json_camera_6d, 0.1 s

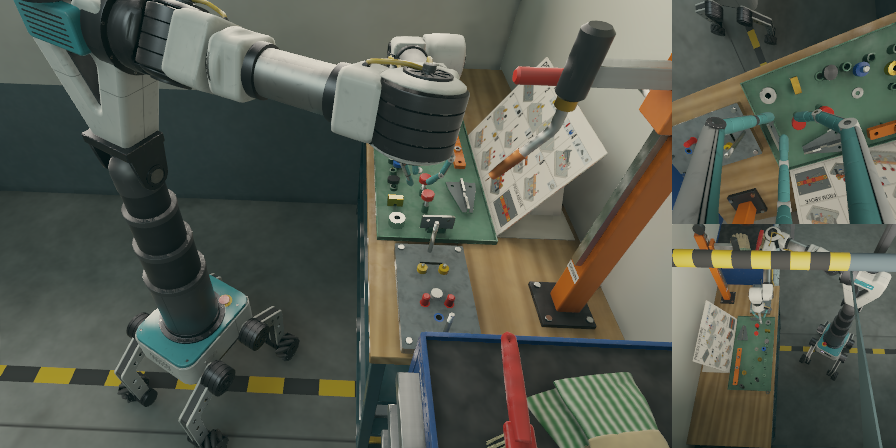R 193 -109 1031, -2 69 72, 79 -43 44, 35, tips 0 -24 200, 21 12 200, -21 12 200. Base. Camera 1583, 2 -69 -72
{"arm": {"position": [0.193, -0.109, 1.031], "rotation": [-0.613, -0.577, 0.540, 0.789, -0.431, 0.437], "gripper": 0.035, "thumb": [0.000, -0.024, 0.200], "index": [0.021, 0.012, 0.200], "middle": [-0.021, 0.012, 0.200]}, "base": [0.000, 0.000, 0.000]}

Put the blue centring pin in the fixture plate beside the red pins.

{"arm": {"position": [0.192, -0.115, 1.028], "rotation": [-0.607, -0.581, 0.543, 0.795, -0.425, 0.433], "gripper": 0.039, "thumb": [0.000, -0.027, 0.200], "index": [0.024, 0.014, 0.200], "middle": [-0.024, 0.014, 0.200]}, "base": [0.000, 0.000, 0.000]}
